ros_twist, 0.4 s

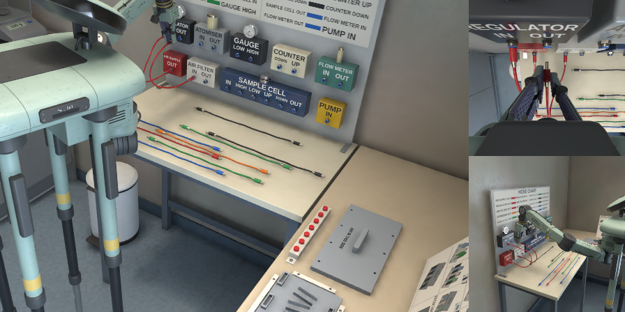R 742 386 272, 28 7 -96, 26 -96 0, 11. Base. Camera -470 -1130 984, 62 57 -54, 71 -70 8

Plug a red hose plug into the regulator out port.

twist: {linear: {x: 0.021, y: 0.007, z: 0.001}, angular: {x: 0.00, y: 0.01, z: 0.01}}
gripper: {position: 0.000}
cmd_vel: {linear: {x: 0.000, y: 0.000}, angular: {z: 0.000}}
